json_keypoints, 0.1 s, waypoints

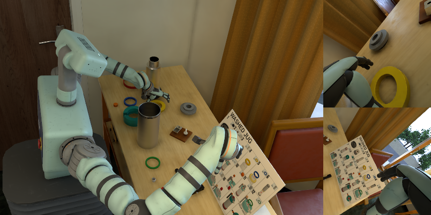R 489 -386 438, 0 0 -100, 88 48 0, 81, tips 13 -10 103, 18 89 104, 3 90 105. L 527 368 30, 2 4 -100, -100 0 -2, 81, tips 12 24 95, 18 -103 96, 3 -103 97. Base. Camera 15 -978 1290, 28 69 -67, 95 -31 7
{"right": {"points": [488.8, -385.2, 557.6, 444.3, -409.6, 437.8, 532.8, -361.8, 437.5], "thumb": [12.7, -10.4, 103.3], "index": [17.8, 89.1, 104.3], "middle": [3.4, 89.7, 105.3]}, "left": {"points": [524.6, 363.1, 149.9, 476.7, 368.5, 29.1, 577.3, 368.2, 31.1], "thumb": [12.3, 24.1, 95.4], "index": [17.6, -102.8, 95.8], "middle": [2.9, -103.5, 96.5]}, "base": [0.0, 0.0, 0.000]}

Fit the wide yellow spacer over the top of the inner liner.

{"right": {"points": [488.3, -385.8, 557.8, 444.1, -409.7, 437.8, 532.6, -361.9, 437.8], "thumb": [12.6, -10.3, 103.3], "index": [17.8, 89.0, 104.3], "middle": [3.4, 89.6, 105.3]}, "left": {"points": [524.7, 363.2, 147.1, 477.4, 368.7, 26.1, 577.3, 368.6, 28.3], "thumb": [12.5, 24.4, 95.3], "index": [17.6, -102.7, 95.9], "middle": [3.0, -103.5, 96.4]}, "base": [0.3, 0.3, 0.000]}
